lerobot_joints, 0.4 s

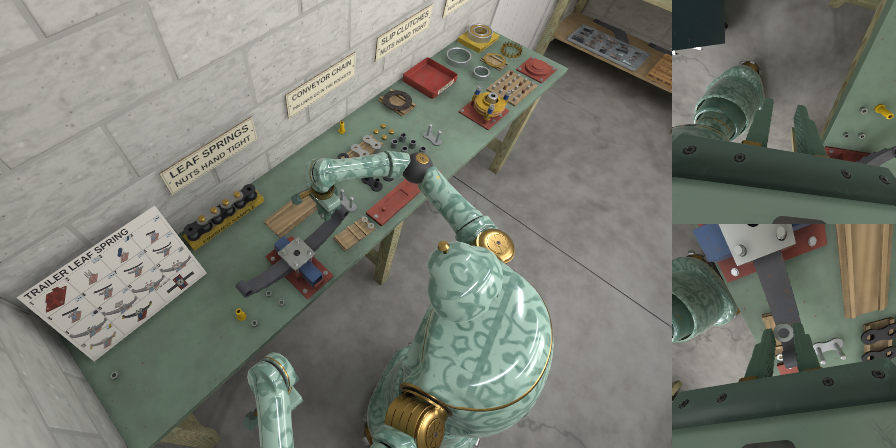R joints 108 31 -85 79 137 -124 21, 583 -189 200, -1 0 -100, 94 -35 -1, 23. L joints 150 72 -118 125 -109 120 -97, 383 328 245, 0 0 -100, 96 -28 0, 27. Torso joints 247. Base. Camera 198 398 1268, 27 -46 -85, -86 -51 0
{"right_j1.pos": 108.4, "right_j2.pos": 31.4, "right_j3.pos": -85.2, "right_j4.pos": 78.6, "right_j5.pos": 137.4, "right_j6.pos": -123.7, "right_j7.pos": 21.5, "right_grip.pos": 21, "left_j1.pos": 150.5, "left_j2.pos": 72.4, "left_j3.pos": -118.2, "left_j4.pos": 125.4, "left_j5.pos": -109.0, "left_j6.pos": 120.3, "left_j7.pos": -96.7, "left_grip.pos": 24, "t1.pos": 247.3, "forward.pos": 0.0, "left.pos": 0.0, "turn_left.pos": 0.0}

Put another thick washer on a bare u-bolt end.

{"right_j1.pos": 105.9, "right_j2.pos": 14.2, "right_j3.pos": -84.1, "right_j4.pos": 57.5, "right_j5.pos": 131.4, "right_j6.pos": -121.2, "right_j7.pos": 15.7, "right_grip.pos": 0, "left_j1.pos": 150.5, "left_j2.pos": 72.4, "left_j3.pos": -118.1, "left_j4.pos": 125.4, "left_j5.pos": -109.0, "left_j6.pos": 120.3, "left_j7.pos": -96.7, "left_grip.pos": 24, "t1.pos": 247.3, "forward.pos": 0.1, "left.pos": 0.0, "turn_left.pos": 0.0}
